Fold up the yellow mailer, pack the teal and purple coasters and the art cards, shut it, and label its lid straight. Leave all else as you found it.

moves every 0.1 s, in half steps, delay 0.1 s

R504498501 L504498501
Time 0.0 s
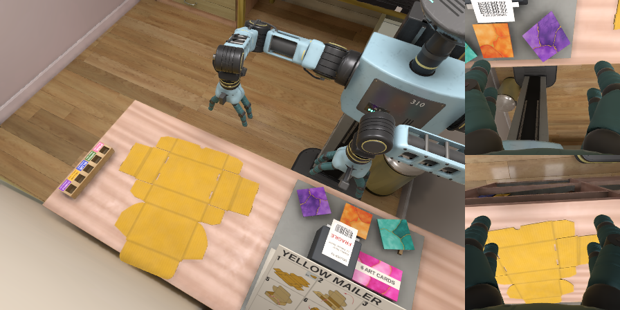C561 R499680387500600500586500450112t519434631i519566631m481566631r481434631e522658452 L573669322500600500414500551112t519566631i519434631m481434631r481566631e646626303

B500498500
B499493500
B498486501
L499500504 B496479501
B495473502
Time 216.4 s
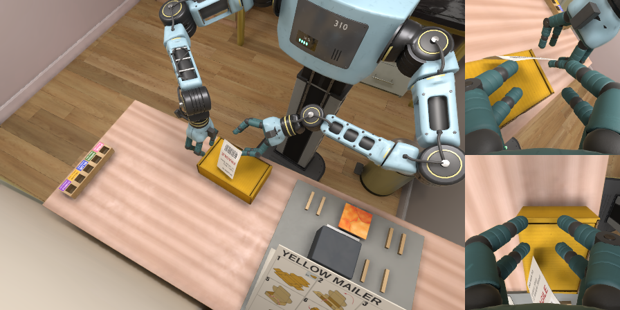C561 R475693362498600497555503583032t518476631i519524631m481524631r481476631e460632438 L508678357413549497468447578052t519533631i519465631m481467631r481533631e617636315

hold
hold
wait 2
L501498502
hold
hold
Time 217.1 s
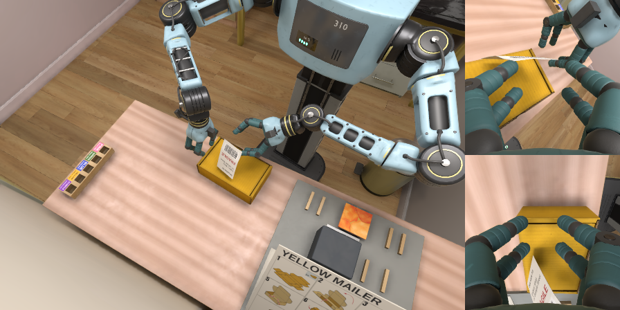C561 R475693362498600497555503583032t518476631i519524631m481524631r481476631e460632438 L508678357413549498468447578052t519533631i519465631m481467631r481533631e617635314

L499500502502496501500
L497504503503490503500e489506501
L495506505504484507500e482514506
L493510504506480510500
L491512504505476512500
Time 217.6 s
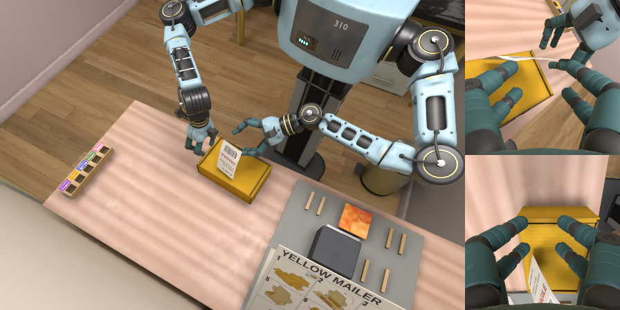C561 R475693362498600497555503583032t518476631i519524631m481524631r481476631e460632438 L507678357412547493464444575052t519533631i519465631m481467631r481533631e615637315

L492514506508476510500
L495518505506482510500
L498522506505488505500
L502526507
L506526510502496501500
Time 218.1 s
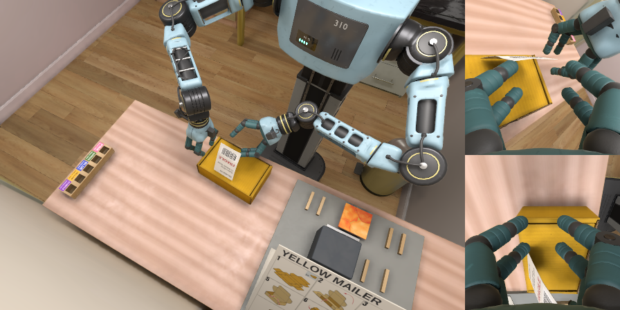C561 R475693362498600497555503583032t518476631i519524631m481524631r481476631e460632438 L506682358411543484459439568052t519533631i519465631m481467631r481533631e613645319

L511526515502498499500i500500501
L512524518505500497500
L513524520507500496500
L513524520508500494500
L514524518510500494500
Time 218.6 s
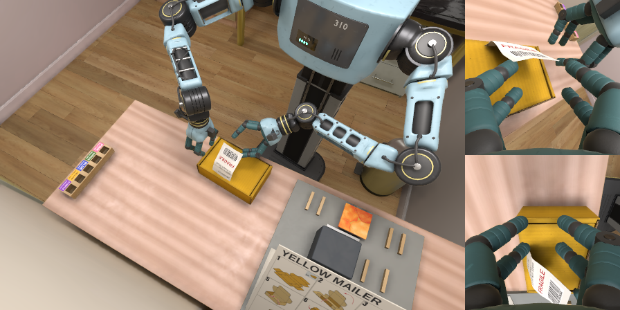C561 R475693362498600497555503583032t518476631i519524631m481524631r481476631e460632438 L508687361412545485457438565052t519533631i519465632m481467631r481533631e613647320

L512526516510500492500i500500499
L511528513513500491500
L510528511515500489500
L508526508517500490500
L506524508515500489500
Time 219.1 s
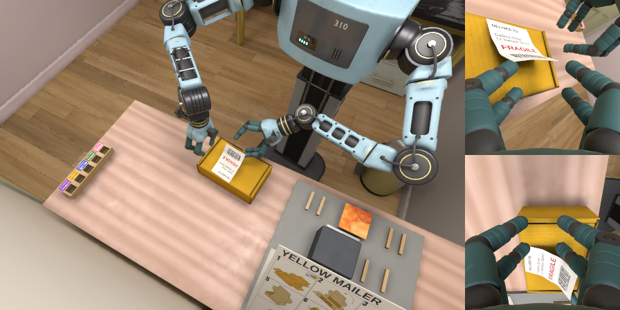C561 R475693362498600497555503583032t518476631i519524631m481524631r481476631e460632438 L510693363415552489453435560052t519533631i519465631m481467631r481533631e613648321

L505518505512500493500
L503512505508500494500i500499500
L501506502
hold
hold
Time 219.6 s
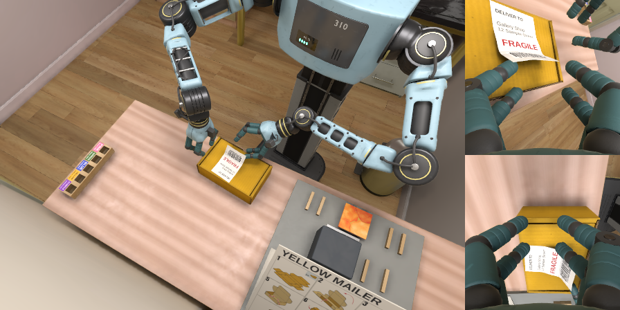C561 R475693362498600497555503583032t518476631i519524631m481524631r481476631e460632438 L510696364417556492450434556052t519533631i519465631m481467631r481533631e613648321

hold
hold
R511502490t500504500i500495500m500495500r500505500 L503500503
R522504479 L503502505
R541508461 L503504505i500501500
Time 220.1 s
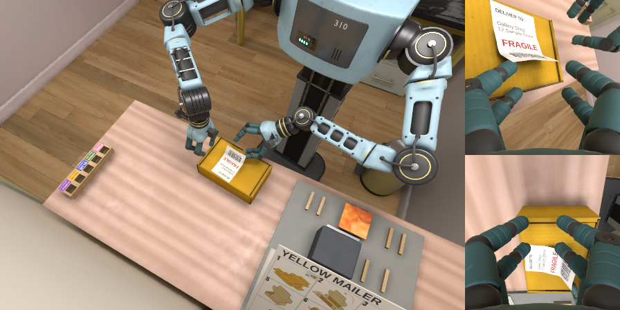C561 R476693360498600497555503583026t518479631i519521631m481521631r481479631e460632436 L510696364417556492450434556052t519533631i519465631m481467631r481533631e613648321

R557512449t500504499i500492498m500492498r500508498 L503504505
R569518441t500499500i500499500m500499500r500501500 L503502505
R575520441t500504499i500492498m500492498r500508498 L505502505
R571522448t500499501i500502501m500503501r500497501 L504502507
R565522457m500503501r500497501
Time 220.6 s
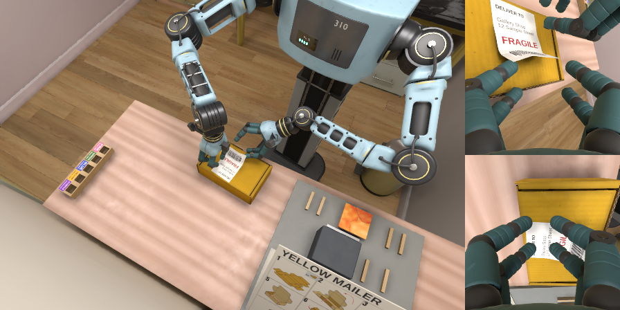C561 R489697349498600498555503583016t518482630i519515630m481515630r481485630e466635423 L511697365417556492450434556052t519533631i519465631m481467631r481533631e613649321

R546528473 L503502505
R524534488
R509540496
R504540501i500501500
R501534502
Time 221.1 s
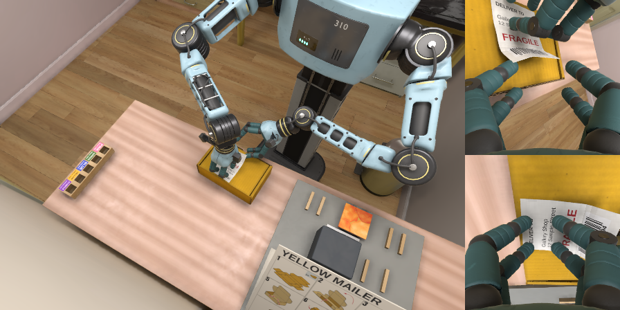C561 R494703345498600498555503583022t518481631i519518631m481519631r481481631e470639419 L511697365417556492450434556052t519533631i519465631m481467631r481533631e613649321

R501528502
Li500501500
Rm500502501 L504498501500500500500
R499518502i500502501 L500500500i500502500
hold
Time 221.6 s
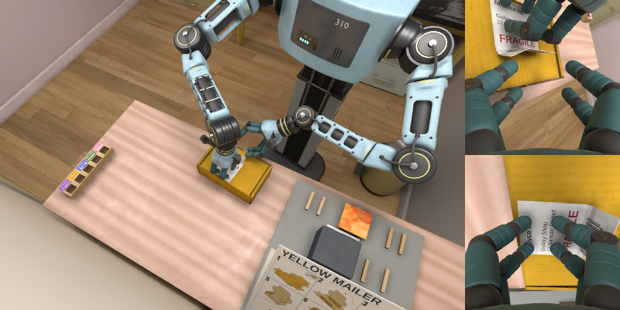C561 R494705346498600497555504583021t519480631i519518630m481517630r481481631e471639419 L511697366417556493450434556051t519533631i519465631m481467631r481533631e613649321

Rt500501500i500503502m500503502 L499500502
L503500505
Rm500504502 L505500505
L504500507
Rm500504503r500499501 L504500507
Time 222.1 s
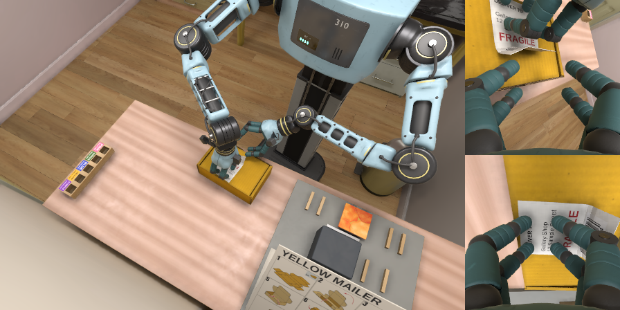C561 R494705346498600497555503583021t519481631i519518630m481518630r481481631e471639418 L512697366417556493450434556050t519533631i519467631m481467631r481533631e613650321

Ri500504503m500505503 L506498508
L506498508
L506498508
Ri500505502 L506500508
Rm500506502r500499500 L506500508
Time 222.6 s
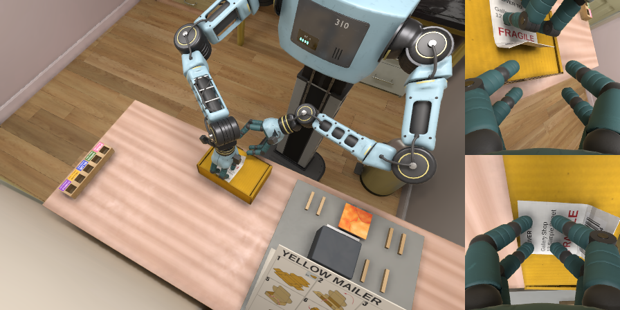C561 R494705346499600498555503583020t518481631i519517631m481517631r481481631e471639418 L513697368417556493450434556050t519533631i519467631m481467631r481533631e613650322

Rm500507502 L504500507
Ri500506502 L504500507
hold
Rm500508502
Rm500508503
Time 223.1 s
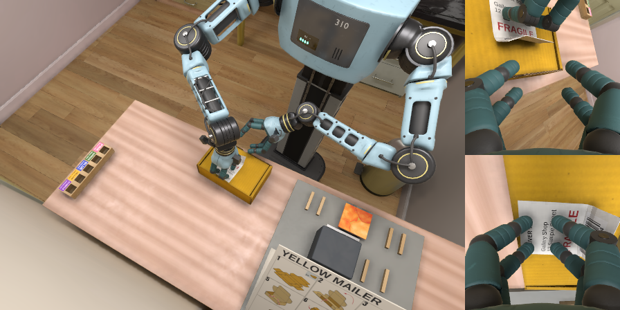C561 R494705346499600498555503583020t518482631i519518631m481518631r481481631e471639418 L514697369417556493450434556050t519533631i519467631m481467631r481533631e614651322

Rt500499500i500507502
Ri500507503m500508503r500498501
Rm500509503 L500500500
hold
hold
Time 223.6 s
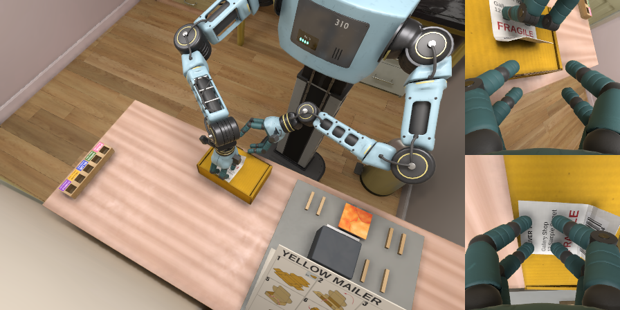C561 R494705346499600498555503583021t518481631i519518631m481518631r481481631e471639418 L514697369417556493450434556050t519533631i519467631m481467631r481533631e614651322

Rm500509503
Ri500508502r500497500 L499502498
Rm500510503
Ri500508502
Ri500508503 L500500500
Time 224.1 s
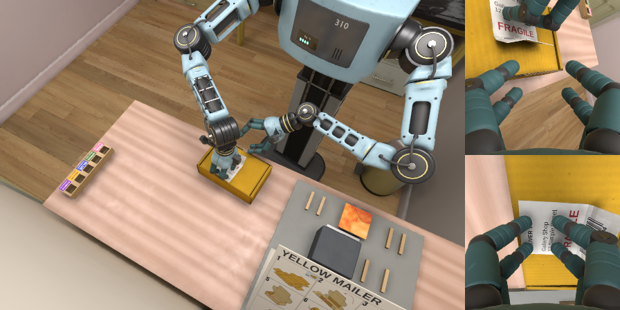C561 R494705345499600498555503583022t518481631i519519631m481518631r481479631e471639418 L514697369417556493450434556050t519533631i519467631m481467631r481533631e614651322

hold
Rm500510503r500501500
Rr500502500
R501514504 L507498496
R501506504m500511503e498498501 L519494490
R501492504e493490502 L540490479
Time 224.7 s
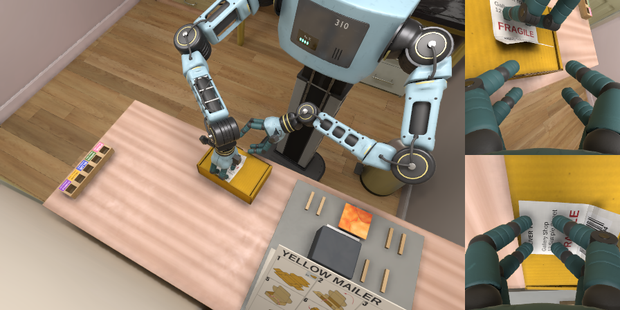C561 R494705345499600498555503583022t518481631i519519631m481518631r481481631e471639418 L514697369417556493450434556050t519533631i519467631m481467631r481533631e615650322

R502474507i500508503 L562484467
R508464517i500507502 L579480458
R516462527i500500499m500499500 L586476456
R525472539i500495498m500493498 L578480462
R531484547i500494498m500492498 L559486472
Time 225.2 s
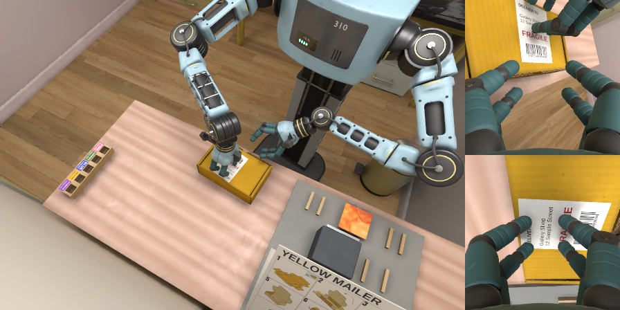C561 R495700348498600497555503583028t518481631i519525633m481527633r481481631e468637421 L527694361417556493450434556050t519533631i519467631m481467631r481533631e632643319

R531498549m500494498 L537490483
R526512544i500497499 L519494490
R520528534
R514540524
R510542517
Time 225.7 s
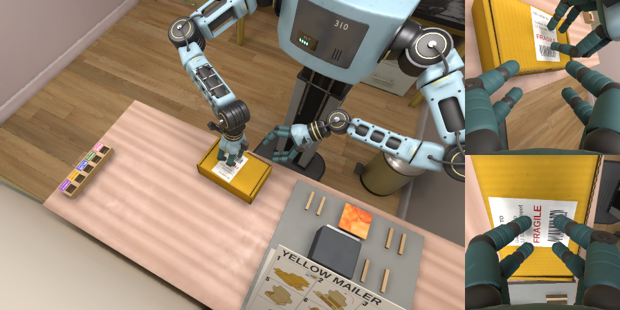C561 R501701356498600497555504583023t518481631i519519631m481520631r481481631e467639425 L533692358417556493450434556050t519533631i519467631m481467631r481533631e638639320

R506536510
R503526505
hold
hold
R501514502t500501500
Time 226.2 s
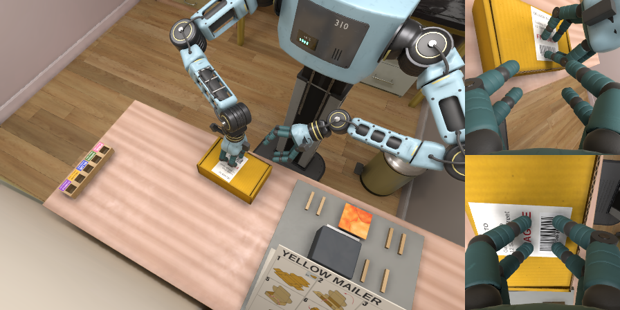C561 R501705357498600497555504583022t519480631i519519631m481519631r481480631e467640426 L533692358417556493450434556050t519533631i519467631m481467631r481533631e638639320

Ri500499500m500499500
Rt500504499i500494498m500494498r500506498
Rt500506498i500490497m500490497r500510497
Rt500506498
hold
Ri500499500m500498500r500502500
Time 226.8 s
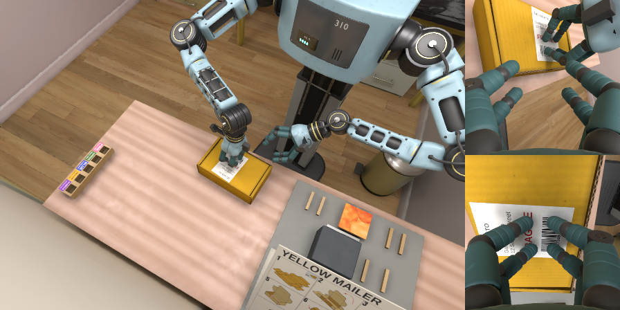C561 R501706356497600497555504583011t519483629i519510628m481511628r481488628e467640425 L533692358417556493450434556050t519533631i519467631m481467631r481533631e638639320

Rt500502501i500502501m500502501r500499501
Rt500501501i500504501m500504501r500497501
Ri500505502m500505502r500496502
Rt500500501i500505502m500505502r500496502 L499500502
Rm500505502r500496502
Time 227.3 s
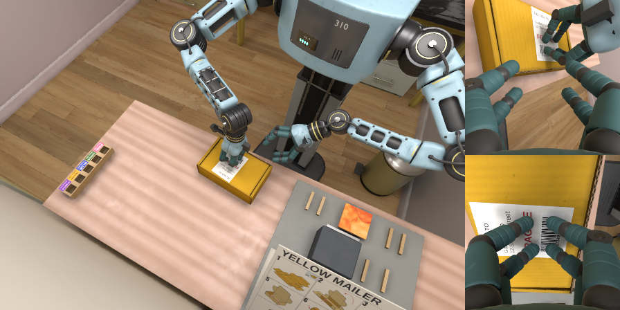C561 R501706357497600497555504583014t519482630i519513629m481512629r481488629e467640425 L533692358417556493450434556050t519533631i519467631m481467631r481533631e638639320

Rt500500501i500505501r500495501
Rr500495501
Rt500500501m500505501
Ri500504501
Rt500499501
R501508504r500497501
R501490504t500500501i500502501r500498501
R498468508m500502501
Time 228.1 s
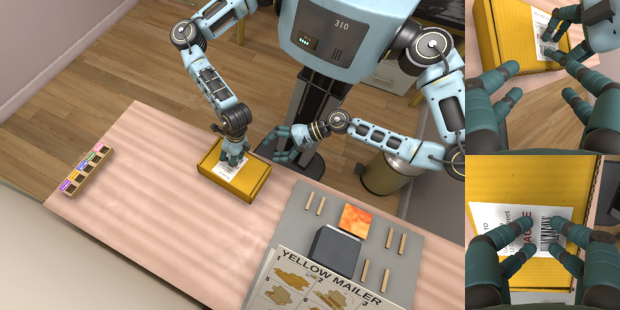C561 R502705357497600497555504583019t519482630i519516630m481516630r481484630e467640425 L533692358417556493450434556050t519533631i519467631m481467631r481533631e638639320

R480444515t500496501i500505501m500506501r500494501
R458424526t500487500i500514501m500514501r500486501
R434426541t500481500i500520501m500520501r500480501
R417434551t500485500 L501500504
R407444557m500510500
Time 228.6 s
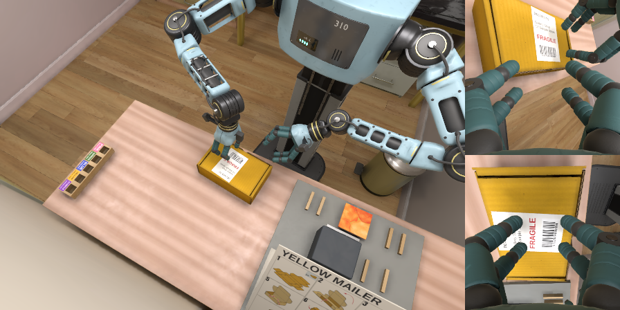C561 R493693362498600497555504583052t519465631i519533632m481533631r481467632e462634433 L533692358417556493450434556050t519533631i519467631m481467631r481533631e638639320

R409452555
R426464547
R448476534
R470486521
hold
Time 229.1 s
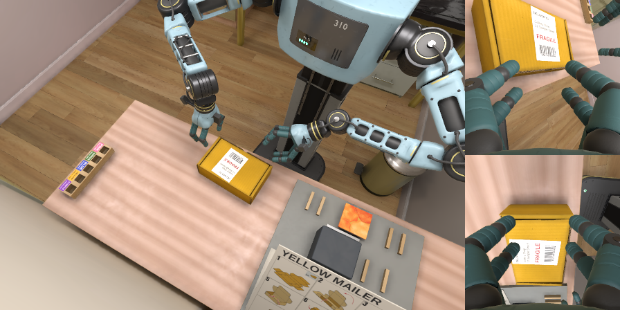C561 R479686371498600497555503583059t519462631i519537631m481537631r481463632e458629445 L533692358417556493450434556050t519533631i519467631m481467631r481533631e638639320

hold
R499498502
hold
hold
hold
